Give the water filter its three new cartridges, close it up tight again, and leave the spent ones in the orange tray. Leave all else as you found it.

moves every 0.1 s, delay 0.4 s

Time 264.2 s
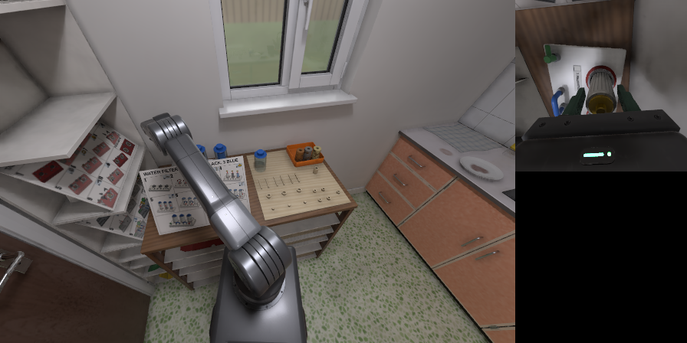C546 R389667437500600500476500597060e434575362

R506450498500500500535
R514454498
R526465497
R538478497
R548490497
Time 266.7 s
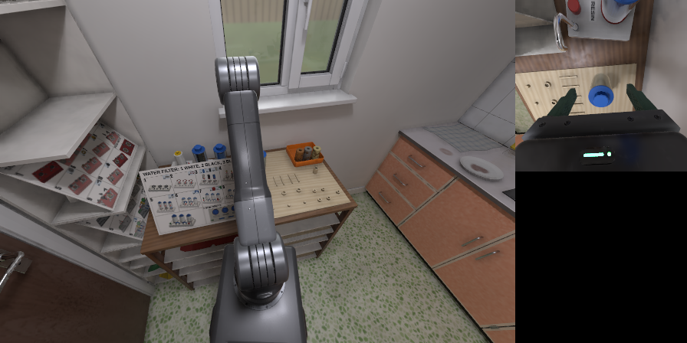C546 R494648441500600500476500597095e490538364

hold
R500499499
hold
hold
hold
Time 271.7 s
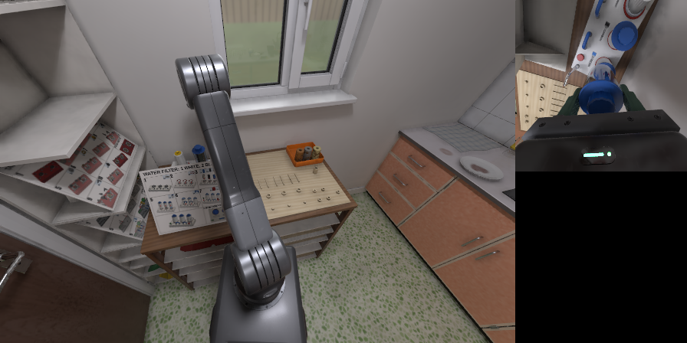C546 R444622440500600500438500578070e469534354

R446499497500491500500
R447500497501492501500
R451507497501492501500
R457513498500491501500
R467516498500492500500
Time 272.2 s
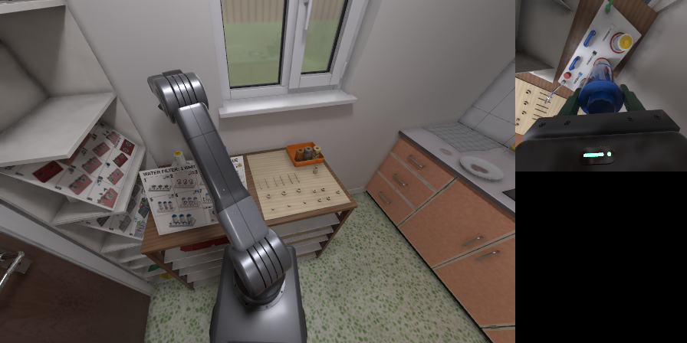C546 R411622438501600500424501565070e451547356

R478514498500494500500
R490507498
R498501499
hold
hold
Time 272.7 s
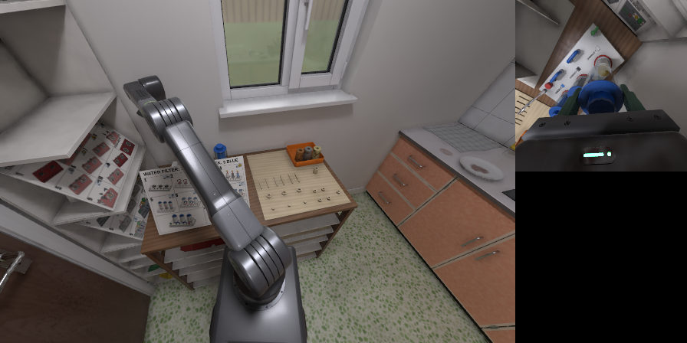C546 R390629437501600500415501553070e438562358

hold
hold
R502498498
hold
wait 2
R501508498500499500500
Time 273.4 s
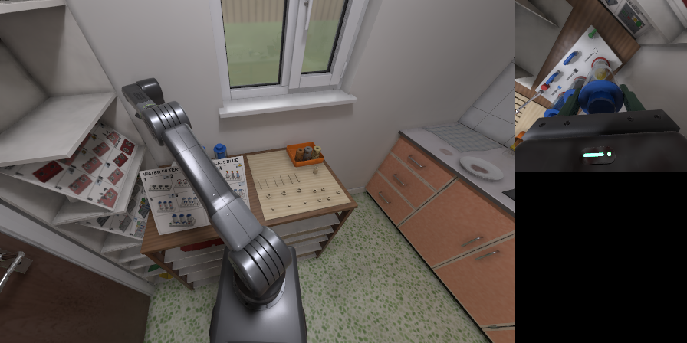C546 R389629437500600500415500553070e438563358

R501518498500498500500
R501526498
R501529499
R501531499
R502531499
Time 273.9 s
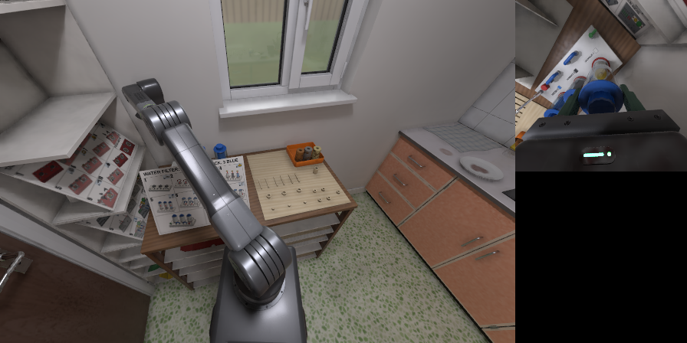C546 R389631437500600500415500553070e438563358

R502528499
R501524499
R501515499
R501510498
R501507498
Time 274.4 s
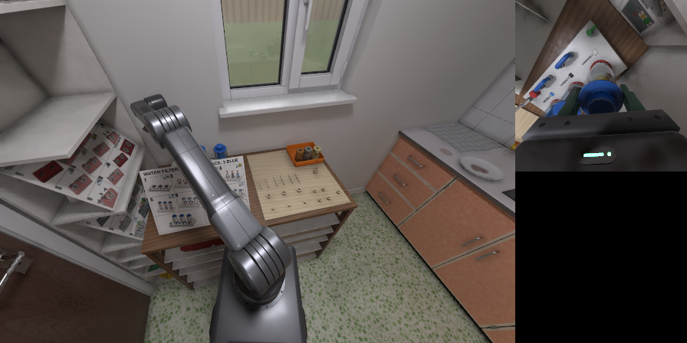C546 R389647437500600500414500552070e436567360

R501506499
R501503499
hold
hold
R501502499500516500500
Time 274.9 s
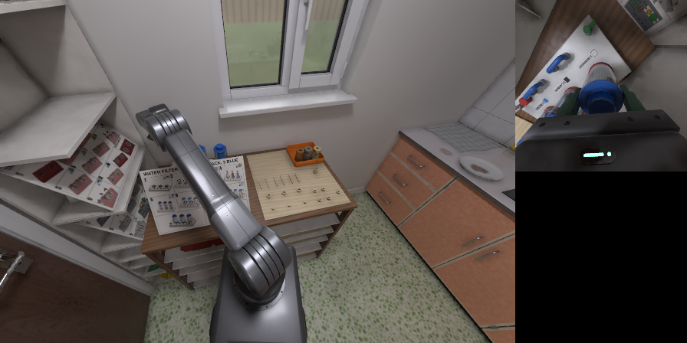C546 R389657437500600500414500552070e435570361

R501502499500532500500
R501502499500543500500
R501502499500550500500
R501502499500553500500
R501502498500554500500
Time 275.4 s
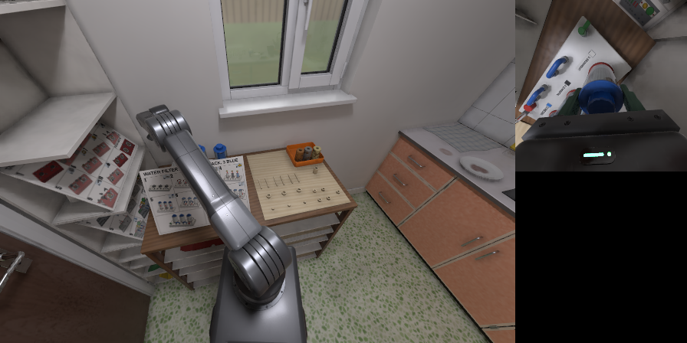C546 R389657437500600500429500570070e435571361

R501502498500554500500
R501502498500553500500
R501502498500553500500
R501502497500554500500
R501502497500554500500
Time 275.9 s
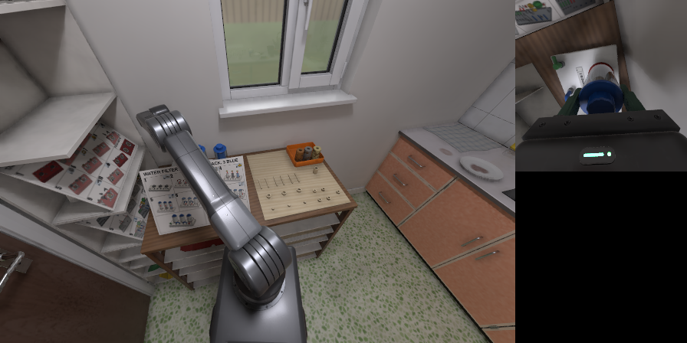C546 R389657437500600500508500600070e435571361

R501502497500553500500
R501502497500553500500
R501502497500554500500
R500502497500554500500
R500502496500553500500
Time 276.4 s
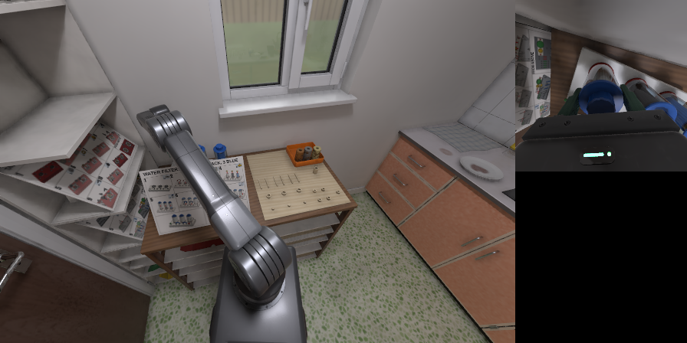C546 R389658437500600500593500538070e435571361

R500502496500553500500
R500502497500554500500
R499502497500554500500
R499502497500553500500
R499502497500553500500
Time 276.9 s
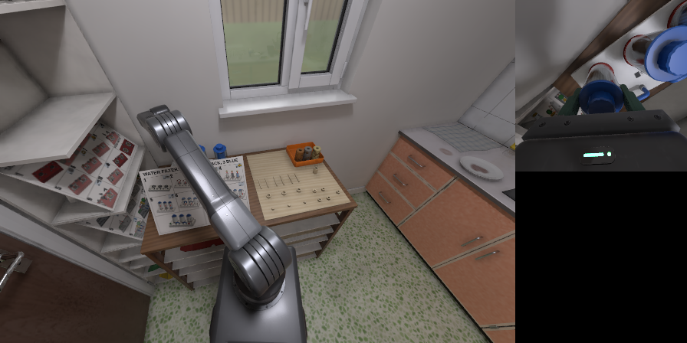C546 R389658437500600500582500442070e435571361

R499502497500552500500
R499502497500543500500
R499502498500532500500
R498502498500518500500
R498502498500507500500
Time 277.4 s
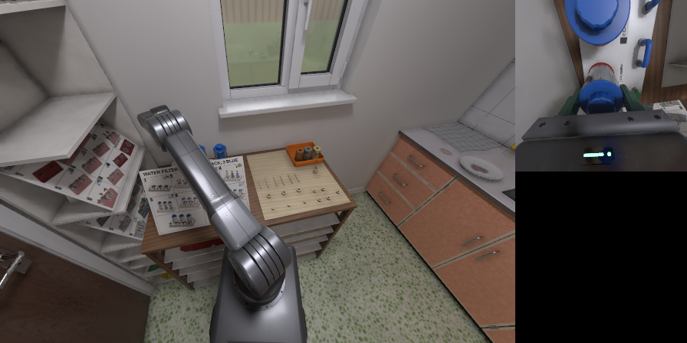C546 R389658437500600500496500400070e435571361

hold
hold
R499502498500500500514
R499502498500500500511
hold
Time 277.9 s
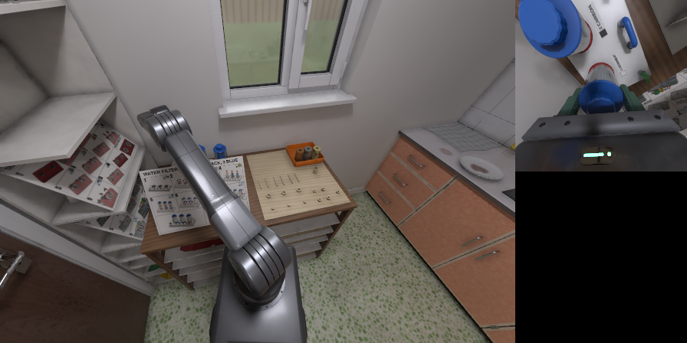C546 R389658437500600500466500406070e435571361

hold
R501499499500497500500
R502498499500484500500
R501498499500469500500
R501499499500457500500
R501499499500449500500
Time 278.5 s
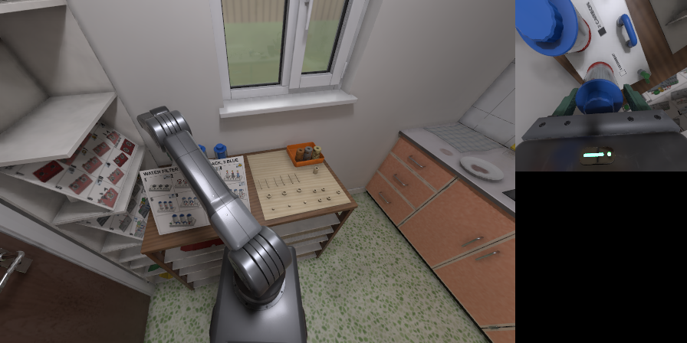C546 R389659437500600500466500406081e435571361

R501499499500447500500
R501498499500446500500
R501499499500446500500
R501499499500446500500
R501499499500446500500
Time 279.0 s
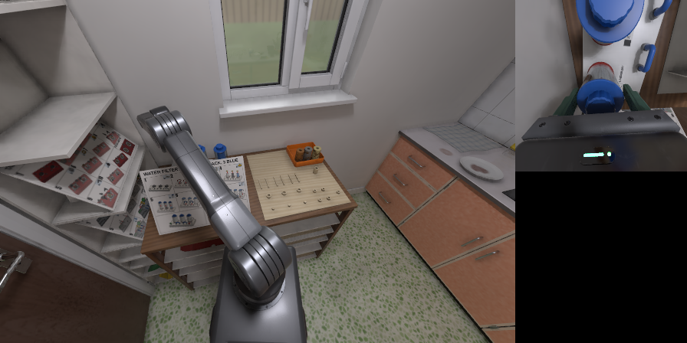C546 R389659437500600500546500411081e435571361

R501499499500446500500
R501499499500447500500
R501499499500447500500
R501498499500446500500
R501498499500446500500
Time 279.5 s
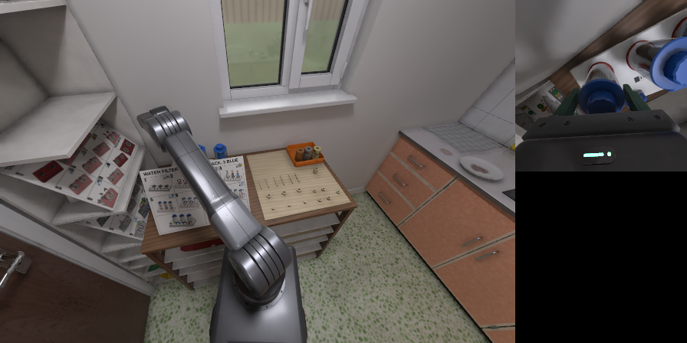C546 R389659437500600500599500483081e435571361

R501499499500446500500
R501499499500446500500
R501499499500446500500
R501499499500448500500
R501499499500457500500
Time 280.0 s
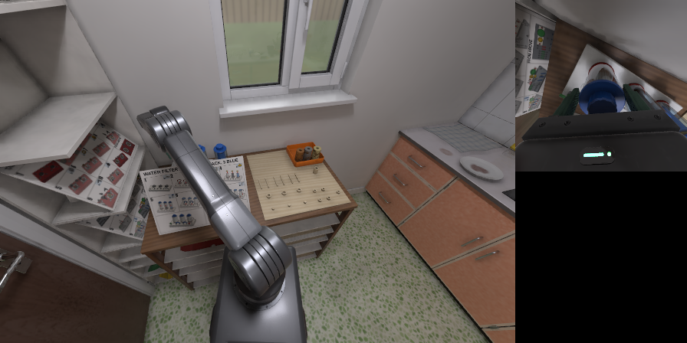C546 R389659437500600500558500581081e435571361

R501499499500468500500
R501499499500482500500
hold
hold
R501498498501500500460
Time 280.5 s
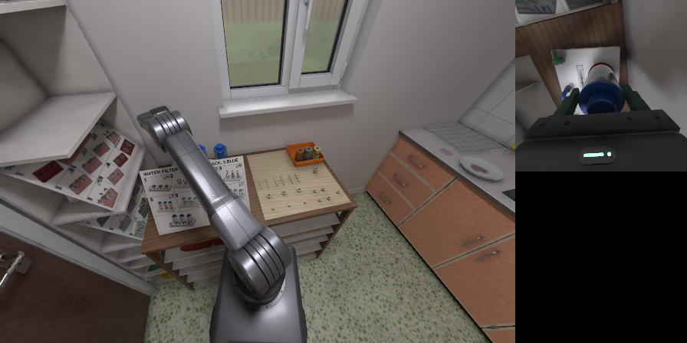C546 R389659437500600500481500598081e435571361

R501498498501500500460
R501499499500500500460
R501500499499500500460
R501499499500503500490
R501500499500516500490
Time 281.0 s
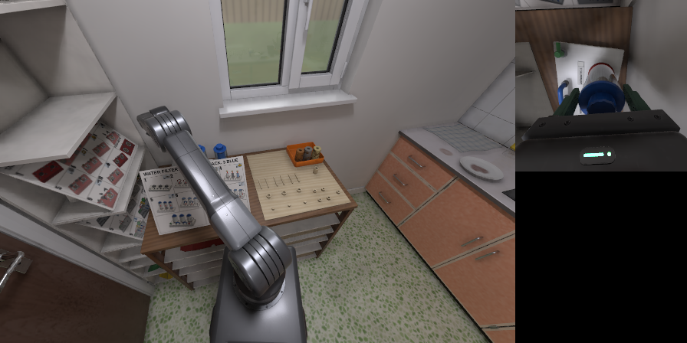C546 R389659437500600501471499596072e435571361

R501500498500531500490
R501500498500543500500
R501500498500551500500
R501500498500554500500
R501500498500554500500
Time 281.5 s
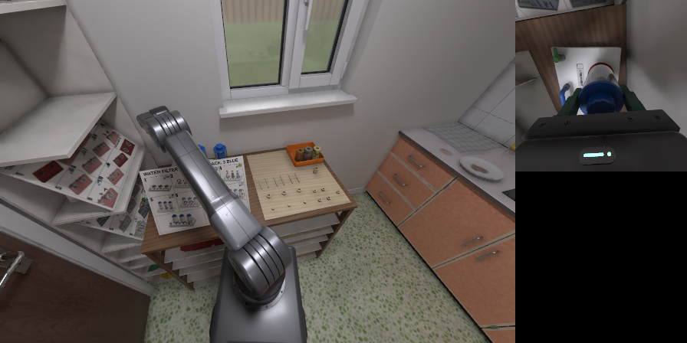C546 R389659437500600500495500600071e435571361

R501500498500554500500
R501500497500554500500
R501500497500554500500
R501500497500554500500
R500500497500555500500
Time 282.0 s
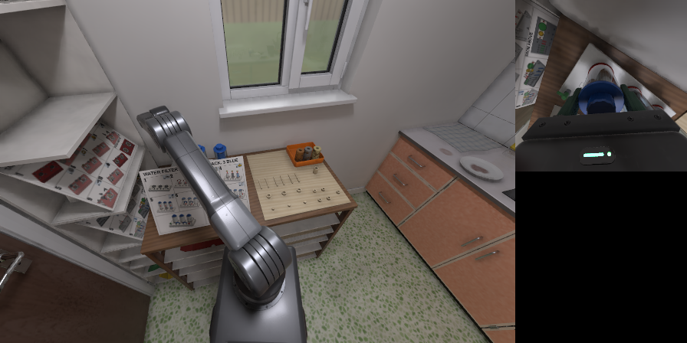C546 R389659437501600500581500559071e435572361

R500500497500555500500
R500500497500554500500
R500500497500554500500
R499500497500554500500
R499500497500554500500
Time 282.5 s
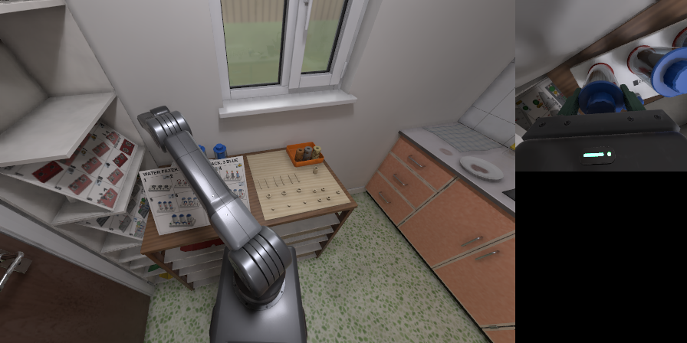C546 R389659437500600500592500461071e435572361

R499500498500554500500
R499500498500552500500
R499500498500544500500
R499500498500533500514
R499500498500518500510
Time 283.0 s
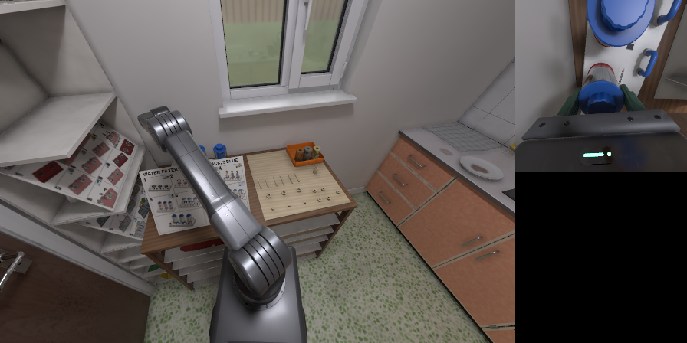C546 R389659437500600500516500401071e435571362

R499500498500506500500
R500499499
hold
hold
hold
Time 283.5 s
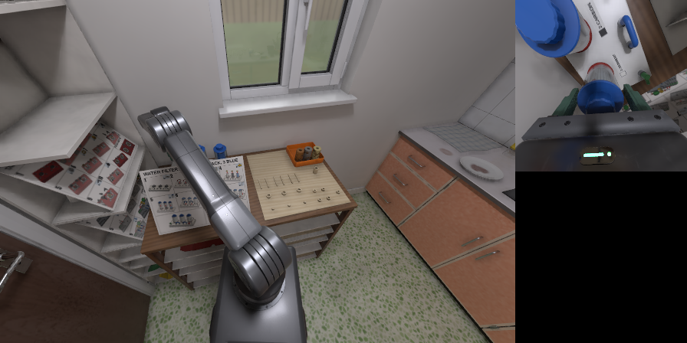C546 R389660437500600500466500406085e435571361

hold
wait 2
R501499499500484500500
R501499499500467500500
R501499499500456500500
R501499499500450500500
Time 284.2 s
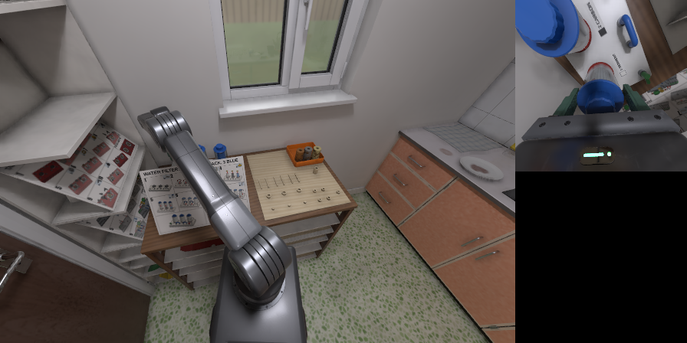C546 R389659437500600500466500406081e435571361

R501499499500447500500
R501499499500446500500
R501499499500446501500
R501499499500446501500
R501498499500446500500
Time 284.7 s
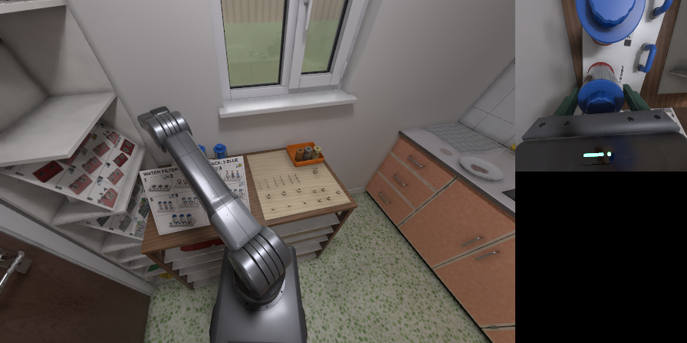C546 R389659437500600500546499411081e435572362

R501498499500446500500
R501499498500447500500
R501499499500447500500
R501499499500446500500
R501499499500446500500
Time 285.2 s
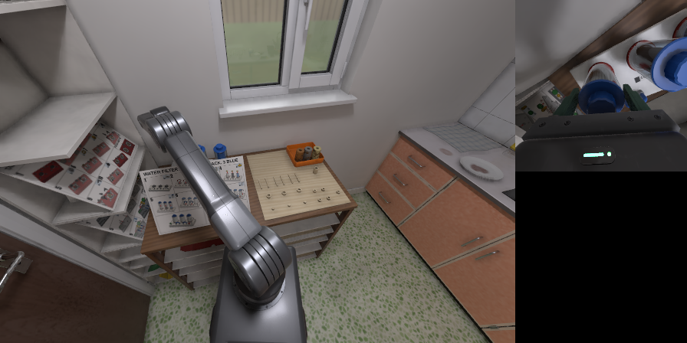C546 R389659437500600499600500493081e435572362

R501499499500446500500
R501499499500446500500
R501499499500446500500
R501499499500448501500
R501499499500457501500
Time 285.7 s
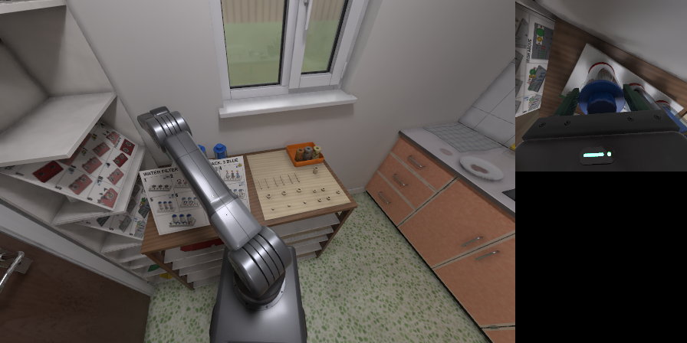C546 R389659437501600500558500581081e435572362

R501499499501468500500
R501498499501482500500
R501498498500494500500
hold
R501499499500500500460
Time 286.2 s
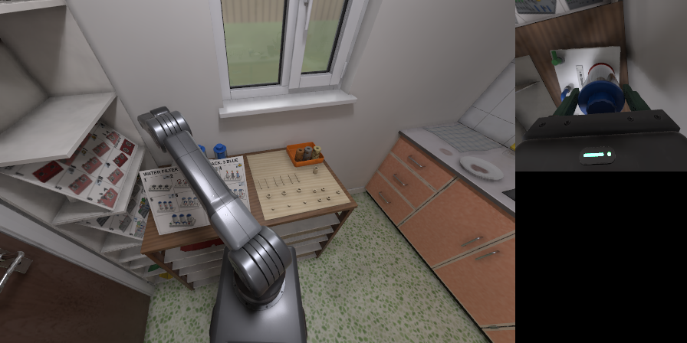C546 R389660437500600500476500597081e435571361

R501499499500500500460
R501499499500500500460
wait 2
R501499499500501500460
R501499499500503500490
R501499499500516500490
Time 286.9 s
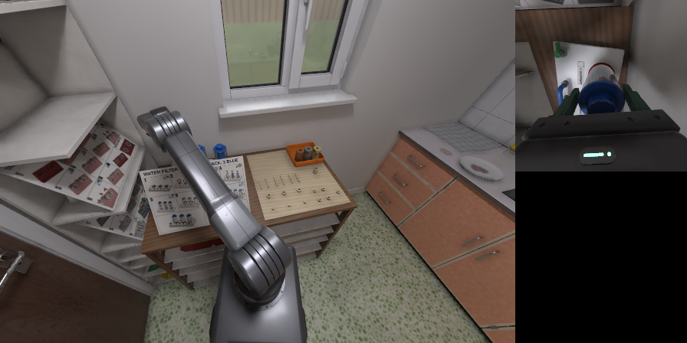C546 R389660437500600500471500596078e435571361

R501499499500531500490
R501499499500543500500
R501499498501550500500
R501499498500553500500
R501499498500554500500
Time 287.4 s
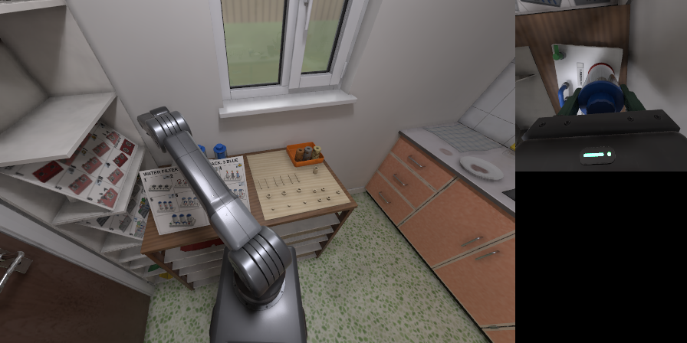C546 R389660437500600500481500598070e435572361

R501499498500554500500
R501499498500554500500
R501499498500554500500
R501499498500554500500
R500499498500554500500
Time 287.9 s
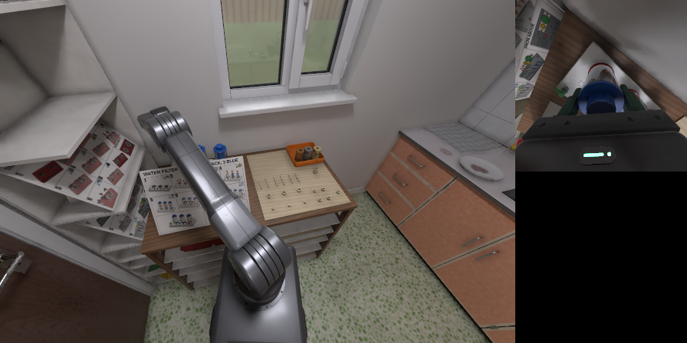C546 R389660437500600500574500567070e435572361

R500499497500554500500
R500499497500554500500
R500499497500554500500
R500499498500553500500
R500499498500553500500
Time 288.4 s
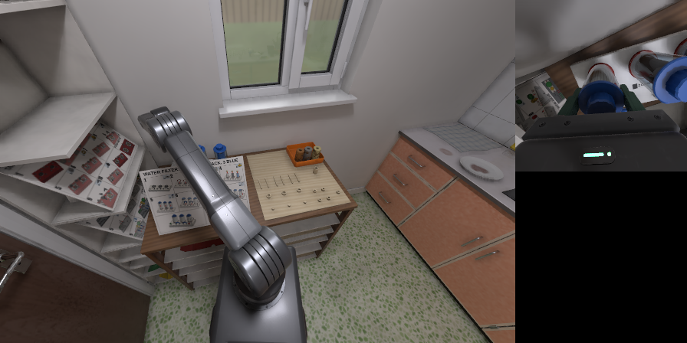C546 R389660437500600500596500471070e435571361

R499499498500554500500
R499499498500552500500
R499499498500544500500
R499499498500533500514
R499499498500518500511
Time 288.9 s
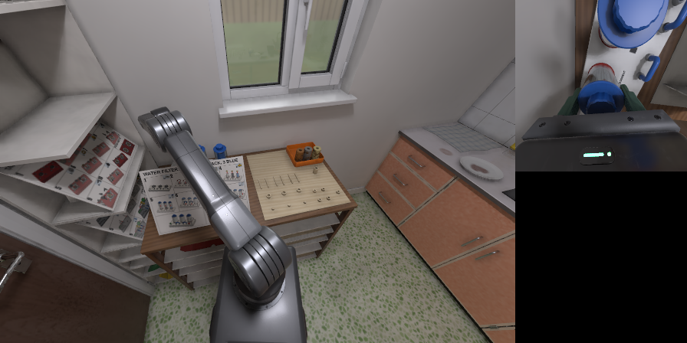C546 R389660437500600500535500406070e435571361

hold
hold
hold
hold
hold
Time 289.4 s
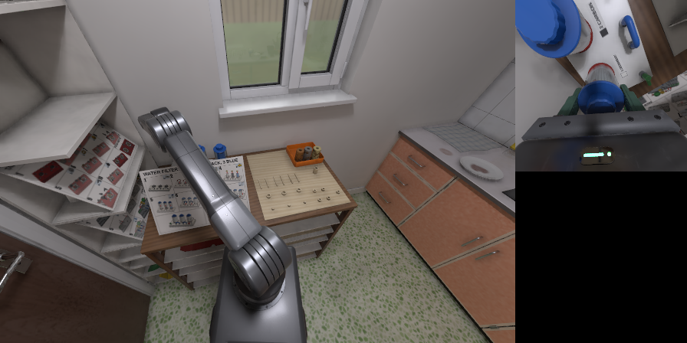C546 R389660437500600500466500406070e435571361

hold
hold
R501499499500484500500
R501499499500467500500
R501499499500456500500
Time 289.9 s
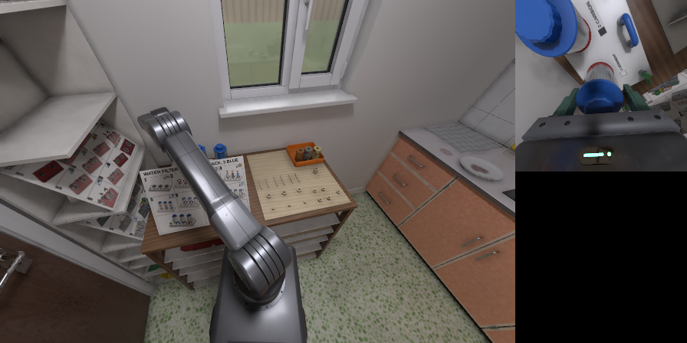C546 R389660437500600500466500406081e435571361

R501498499500450500500
R501498499500447500500
R501499499500446500500
R501499499500446500500
R501499499500446500500
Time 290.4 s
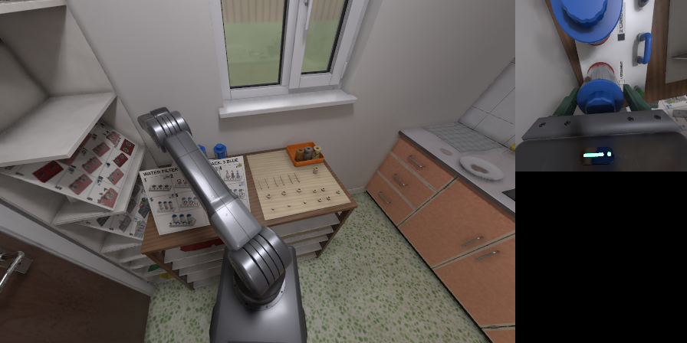C546 R389660437500600500517500401081e435571361

R502498499500446500500
R502498499500446500500
R501499500500446500500
R501499499500446500500
R501499499500447500500
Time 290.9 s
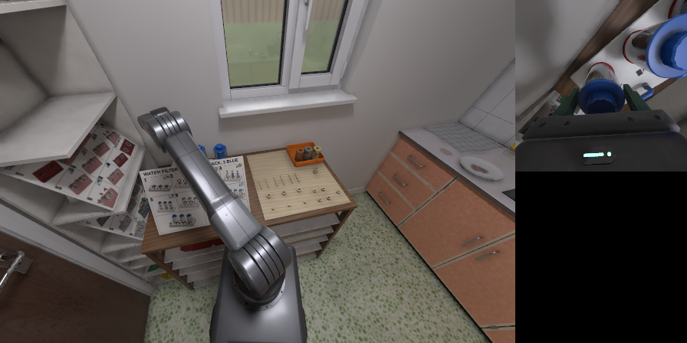C546 R389660437500600500596500473081e435571361

R501498499500447500500
R501499499500446500500
R501499499500446500500
R501499499500446500500
R501499499500448500500
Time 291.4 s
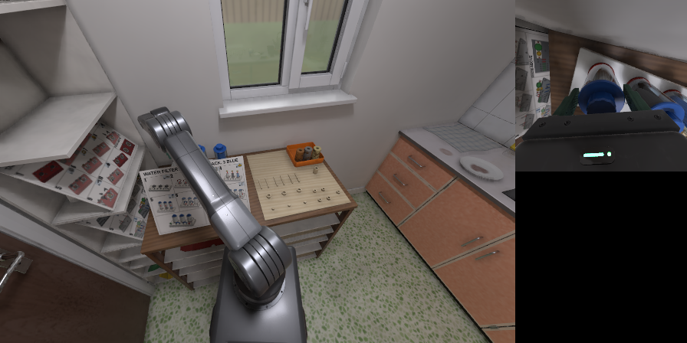C546 R389660437500600500580500560081e435571362

R501499499501456500500
R501498499501467500500
R501498499500482500500
hold
hold
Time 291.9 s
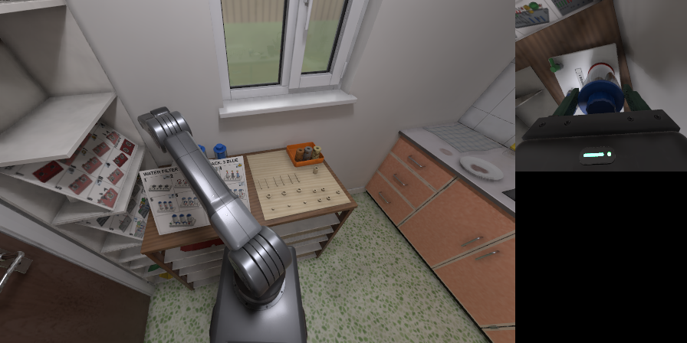C546 R389660437500600500487500599081e435572361

R501499499500501500460
R501499499500500500460
R501499499500500500460
hold
R501498499501500500490
R501498499501500500490
R501498499500503500490
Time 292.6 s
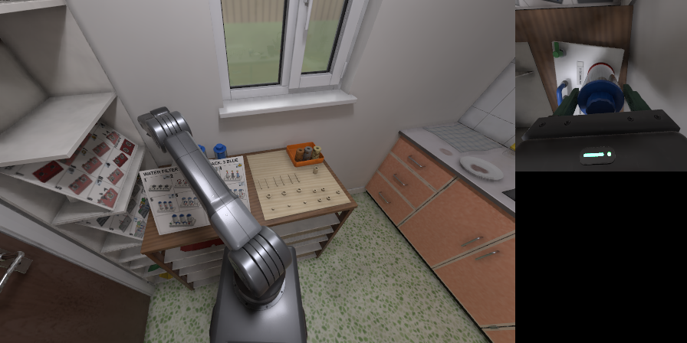C546 R389660437500600500471500596074e435572362

R501499499501516500500
R501499499501531500500
R501499499501543500500
R501499499501551500500
R501499499501554500500
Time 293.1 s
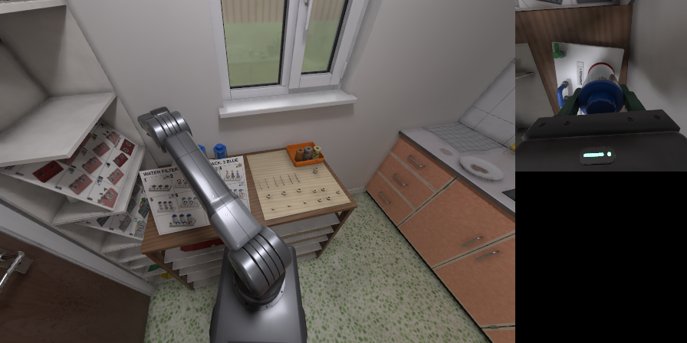C546 R389660437500600500481500598070e435572361

R501499499501554500500
R501499499501553500500
R501499499501553500500
R501499499500554500500
R501499499500554499500
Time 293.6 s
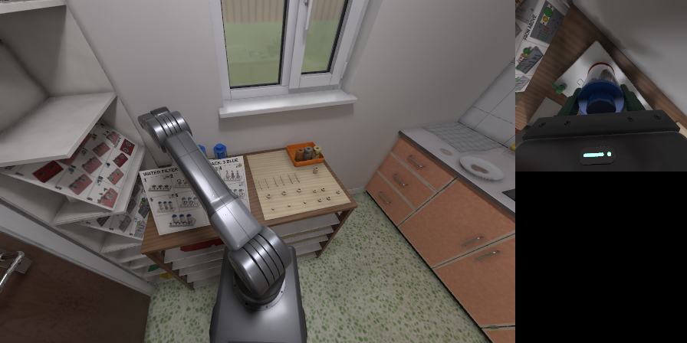C546 R389660437500600499568500574070e435572362

R501499499500554499500
R501499499500554499500
R501499499500554499500
R501499499500554499500
R501499499500554499500
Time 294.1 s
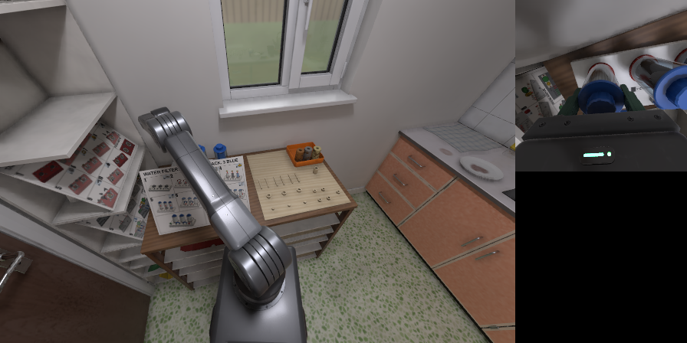C546 R389660437500600500600500491070e435572362

R501499499500554500500
R501499499500554500500
R501499499499552500500
R501499499499543500500
R501499499499532500514
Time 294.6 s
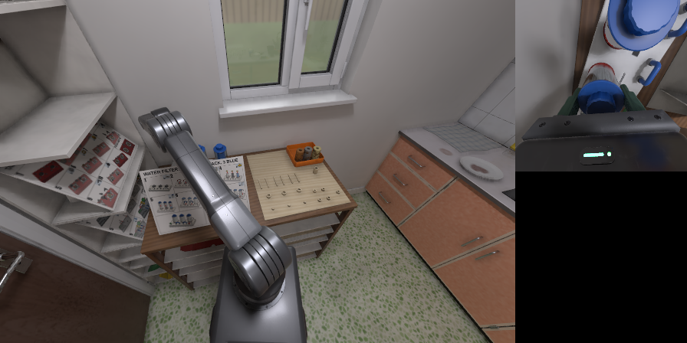C546 R389660437500600500535500406070e435571362

R501499499499518500511
hold
hold
hold
hold
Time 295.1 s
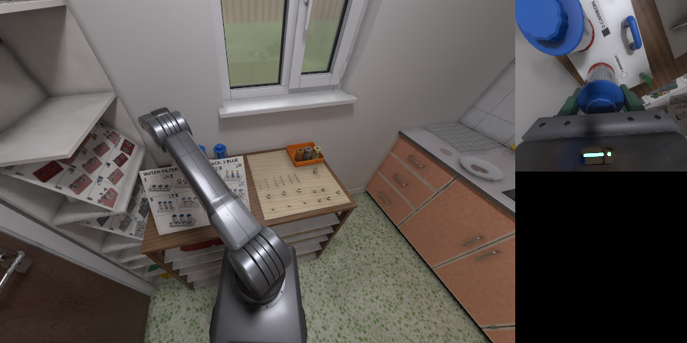C546 R389661437500600500466500406070e435572362

R501499498500500500500
hold
hold
hold
hold
